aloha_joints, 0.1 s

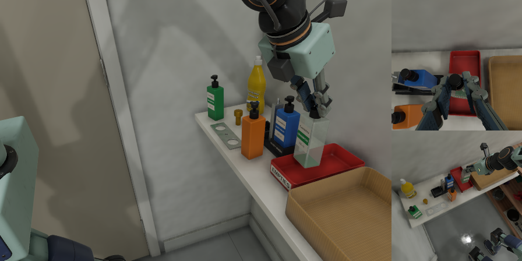R joints 14 28 6 114 50 8 -64, 625 -52 197, 57 6 -82, 11 -99 1, 23. Torso joints 352. Camera 213 -367 421, 36 79 -50, 89 -44 -6
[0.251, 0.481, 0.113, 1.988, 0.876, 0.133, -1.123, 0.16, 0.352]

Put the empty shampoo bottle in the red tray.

[0.260, 0.485, 0.124, 1.989, 0.878, 0.127, -1.128, 0.14, 0.352]
